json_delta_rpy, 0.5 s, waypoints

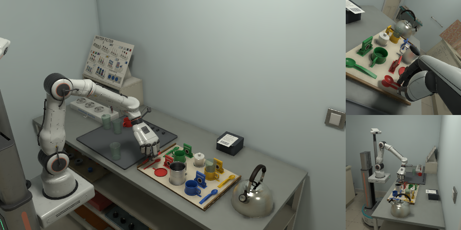R 495 -201 67, -1 2 -100, -12 -99 -2, 4, tips 21 52 177, 33 78 178, 9 79 178, -14 59 84, -31 58 76. Base. Camera -514 -1250 1113, 66 58 -48, 66 -75 -1

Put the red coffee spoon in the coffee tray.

{"arm": {"position": {"x": -7.0, "y": -10.0, "z": -6.7}, "rotation": {"roll": -0.7, "pitch": -0.2, "yaw": 5.0}, "grip": 0.00, "thumb": {"thumb_x": 1.0, "thumb_y": 6.6, "thumb_z": -1.8}, "index": {"index_x": -0.7, "index_y": -3.3, "index_z": -1.2}, "middle": {"middle_x": 0.3, "middle_y": -2.8, "middle_z": -1.4}, "ring": {"ring_x": -0.3, "ring_y": 0.4, "ring_z": -0.4}, "little": {"little_x": 0.6, "little_y": -0.1, "little_z": 0.0}}, "base": {"forward": 0.2, "left": -0.1, "turn_left": -0.1}}
